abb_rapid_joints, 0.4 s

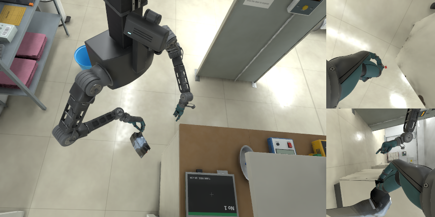R joints 11 50 -93 117 -59 -48 40, 252 -82 556, 70 -11 -70, 25 96 10, 0, tips 15 42 124, 21 53 125, 4 51 125, -13 48 122. L joints -13 36 -23 101 50 -59 123, 357 183 512, 24 -85 -47, 14 -44 88, 0, tips 33 -78 94, 28 -110 121, 6 -40 64, -10 -37 59. Torso joints 374. Base. Camera 552 -416 1910, -21 38 -90, 68 72 15
T_ROB_R: MoveAbsJ [11.4,49.7,-93.1,117.0,-59.3,-48.2,40.0], vmax, fine, tool0;
T_ROB_R: g_MoveTo 0.0;
T_ROB_R: Set_thumb [15.4,41.6,123.9];
T_ROB_R: Set_index [21.2,53.4,125.4];
T_ROB_R: Set_middle [3.8,50.6,125.1];
T_ROB_R: Set_ring [-12.8,47.5,121.9];
T_ROB_L: MoveAbsJ [-12.7,36.5,-23.4,100.9,49.8,-58.8,123.3], vmax, fine, tool0;
T_ROB_L: g_MoveTo 0.0;
T_ROB_L: Set_thumb [33.1,-78.2,94.4];
T_ROB_L: Set_index [28.4,-109.9,121.0];
T_ROB_L: Set_middle [5.5,-39.8,63.8];
T_ROB_L: Set_ring [-10.2,-37.5,59.1];
Set_torso [373.6];
Set_base [0.0,0.0,0.0];

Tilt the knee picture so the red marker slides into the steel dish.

T_ROB_R: MoveAbsJ [11.4,50.0,-93.0,117.6,-58.9,-48.4,39.4], vmax, fine, tool0;
T_ROB_R: Set_thumb [15.9,59.6,116.2];
T_ROB_R: Set_index [20.1,41.3,120.4];
T_ROB_R: Set_middle [4.1,45.4,122.8];
T_ROB_R: Set_ring [-12.3,45.3,120.9];
T_ROB_L: MoveAbsJ [-12.9,36.7,-23.2,101.5,49.7,-59.1,123.7], vmax, fine, tool0;
T_ROB_L: Set_thumb [32.4,-78.6,94.5];
T_ROB_L: Set_index [28.6,-110.3,121.0];
T_ROB_L: Set_middle [5.5,-39.5,64.0];
T_ROB_L: Set_ring [-10.2,-37.4,59.2];
Set_torso [330.3];
